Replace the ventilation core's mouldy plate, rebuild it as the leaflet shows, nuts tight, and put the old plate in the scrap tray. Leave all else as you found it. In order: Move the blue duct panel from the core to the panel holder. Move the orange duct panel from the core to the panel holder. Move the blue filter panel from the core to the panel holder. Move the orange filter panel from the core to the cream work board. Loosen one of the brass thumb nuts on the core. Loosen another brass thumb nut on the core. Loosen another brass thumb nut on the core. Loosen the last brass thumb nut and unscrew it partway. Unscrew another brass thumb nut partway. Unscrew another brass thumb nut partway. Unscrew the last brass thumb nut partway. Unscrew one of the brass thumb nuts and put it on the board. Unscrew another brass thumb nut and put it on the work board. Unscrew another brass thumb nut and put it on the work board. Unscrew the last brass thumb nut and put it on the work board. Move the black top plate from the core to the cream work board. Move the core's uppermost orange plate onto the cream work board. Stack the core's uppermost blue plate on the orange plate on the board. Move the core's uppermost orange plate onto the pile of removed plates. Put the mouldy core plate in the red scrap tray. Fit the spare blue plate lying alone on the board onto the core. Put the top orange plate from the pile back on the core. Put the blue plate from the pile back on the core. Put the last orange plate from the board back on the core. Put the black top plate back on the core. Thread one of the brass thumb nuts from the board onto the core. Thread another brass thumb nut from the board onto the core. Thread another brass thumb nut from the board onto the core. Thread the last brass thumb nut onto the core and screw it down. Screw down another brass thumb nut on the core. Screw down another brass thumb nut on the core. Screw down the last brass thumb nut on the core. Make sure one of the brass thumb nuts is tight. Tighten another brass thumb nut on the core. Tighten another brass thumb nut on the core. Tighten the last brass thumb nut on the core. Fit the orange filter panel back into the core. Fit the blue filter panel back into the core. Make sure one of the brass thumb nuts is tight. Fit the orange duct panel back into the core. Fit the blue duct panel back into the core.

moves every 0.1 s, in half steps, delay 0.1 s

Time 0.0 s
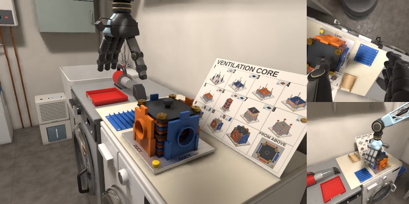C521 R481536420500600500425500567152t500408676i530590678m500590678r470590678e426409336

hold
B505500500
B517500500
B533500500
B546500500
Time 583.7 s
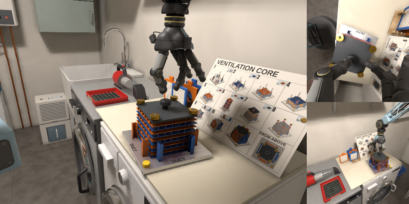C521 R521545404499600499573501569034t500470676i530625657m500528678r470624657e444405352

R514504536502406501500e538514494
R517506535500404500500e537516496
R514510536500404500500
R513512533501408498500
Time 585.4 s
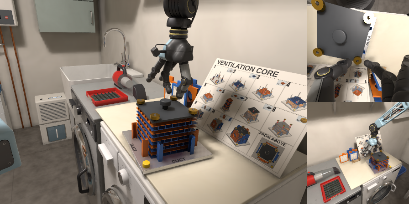C521 R525554417499600500448500585034t500470676i530625657m500528678r470624657e463414351

R498512499
R500504500
hold
hold
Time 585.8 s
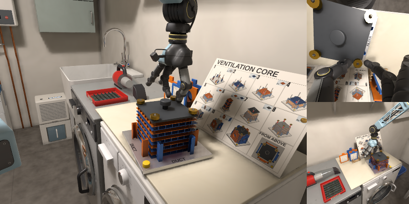C521 R525557417500600500448500585034t500471676i530625657m500528678r470624657e464415352

R502504501501500498500t500504500m500496500
Rt500505500m500494500
Rt500505500
Rt500506500m500494500
Rt500506500m500499500
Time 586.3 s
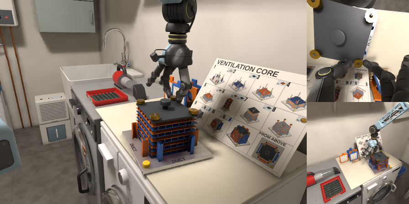C521 R526557417501600500448501586027t500473676i530625657m500524679r470624657e463414352

R502504501t500506500
R502504501t500501500m500496499
Rt500514495i500498502m500474490r500497503
Rt500527487i500494505m500455476r500493506
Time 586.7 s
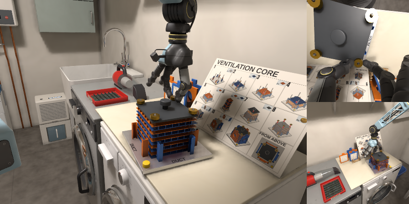C521 R526557416501600500448501585023t500477676i530625657m500524679r470624657e463415352

Rt500537479i500491508m500444462
Ri500492507m500446464r500492506
Rt500536480i500492506m500445463r500492506
Ri500492506r500492506
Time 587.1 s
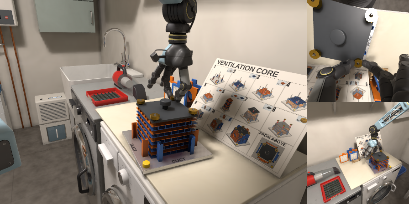C521 R526557417501600500448501586018t500479675i530617664m500521678r470617663e464415352

Rr500492505
R499502502500502500500i500498501r500492505
R499502502500508500500r500492505
R499502502500514500500r500492505
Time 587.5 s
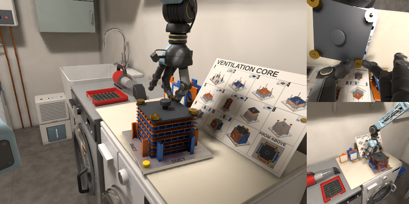C521 R526557417500600500449500586018t500479675i530608670m500521678r470607670e464415352

R499502502500524500500i500497502r500494503
R500502500500534500500i500495503
R500502500500538500500
R499502502500536500500t500535481i500498501r500497501
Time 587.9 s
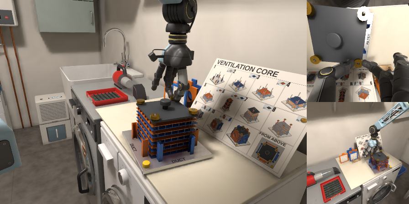C521 R526557417500600500464500593018t500479675i530606672m500521678r470599675e462414354

R500502500500536500500i500498501r500496501
R500502500500538500500
R500502500500538500500
R500502500500538500500i500498501
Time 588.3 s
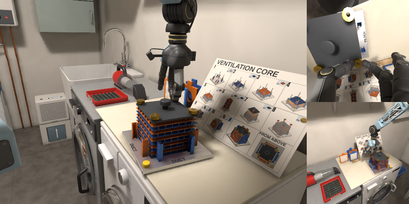C521 R526557417500600500490501599018t500479675i530602673m500521678r470595676e461414356

R500502500500538500500
R500502500500538500500
R500502500500538500500
R500502500500536500500
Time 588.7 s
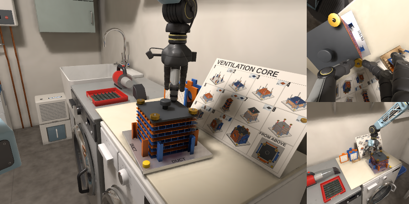C521 R526557417500600499517500598018t500479675i530601674m500521678r470595676e459414358

R500502500500536500500
R498502499502538501500i500498501r500500501
R498502499500538500500
R500502500500536500500
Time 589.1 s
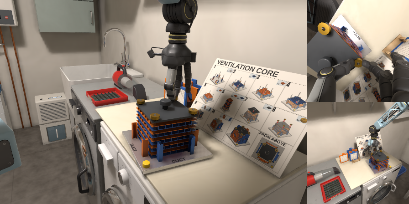C521 R525557417500600500542500591018t500479675i530600674m500521678r470595676e457413360

R500500500500500500500
hold
hold
hold
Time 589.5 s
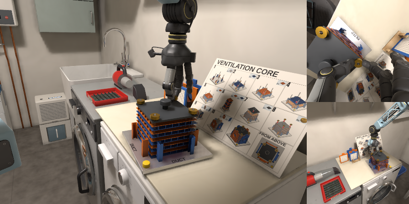C521 R525557417500600500547500588018t500479675i530599675m500521678r470595677e457413361

hold
hold
R500502500500508500500
R500502500500514500500
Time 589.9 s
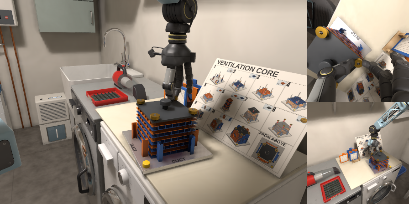C521 R525557417500600500548500588018t500479675i530599675m500521678r470595677e457413361

R500502500500518500500
R500502500500522500500
R500500500500500500500
hold
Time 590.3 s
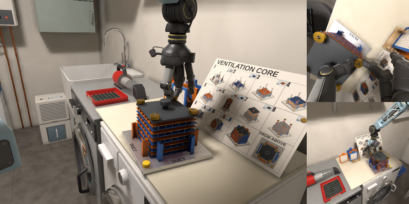C521 R525557417500600500557500582018t500479675i530599675m500521678r470595677e456413362

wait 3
Rt500532484i500499500m500449468
Rt500515494m500474489
Rt500499500i500501500m500499500
Ri500501500m500500501
Rm500500499
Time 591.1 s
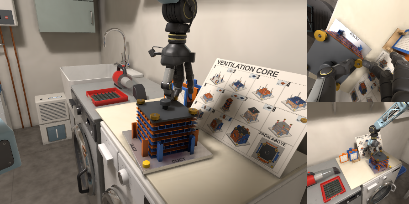C521 R525557417500600500553500585023t500477675i530600675m500523679r470595677e457413361

Rt500500499m500500499
Rt500499500m500500499
Rt500494500i500504497m500504500r500505497
Rt500493501i500513492m500505500r500517491
Rt500492501i500519487r500520488
Rt500493501i500516489m500501500r500520487
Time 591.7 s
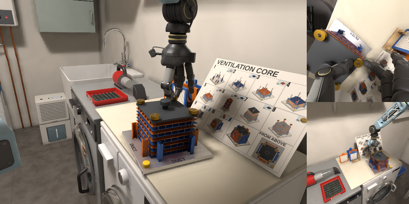C521 R525557417500600500553500585030t500473675i530603672m500527678r470601674e457413361

R500486500i500513490r500514489
R500468500r500509492
R501458494500504500500t500501500i500505496r500505495
R505460484500510500500t500503500i500503498
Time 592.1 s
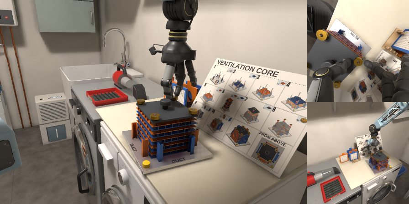C521 R525554417500600500553500585038t500467676i530622660m500528678r470621660e455412360

R512468468500516500500r500502498
R520474449500522500500
R526482432500530500500i500501499
R530490420500534500500i500502498
